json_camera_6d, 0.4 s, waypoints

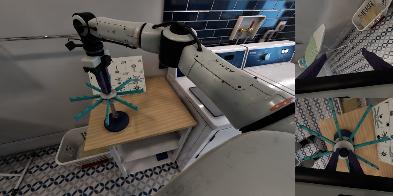R -198 -47 517, 0 74 67, 17 -66 73, 31. L -622 268 111, -52 21 83, 75 58 33, 128. Base. Camera 483, 0 -74 -67
{"right": {"position": [-0.198, -0.047, 0.517], "rotation": [-0.985, -0.116, 0.128, 0.172, -0.658, 0.733], "gripper": 0.031}, "left": {"position": [-0.622, 0.268, 0.111], "rotation": [0.409, -0.787, 0.461, 0.747, 0.579, 0.326], "gripper": 0.128}, "base": [0.000, 0.000, 0.000]}

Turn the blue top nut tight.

{"right": {"position": [-0.198, -0.046, 0.517], "rotation": [-0.504, -0.579, 0.641, 0.864, -0.336, 0.376], "gripper": 0.022}, "left": {"position": [-0.622, 0.268, 0.111], "rotation": [0.409, -0.787, 0.461, 0.747, 0.579, 0.326], "gripper": 0.128}, "base": [0.000, 0.000, 0.000]}
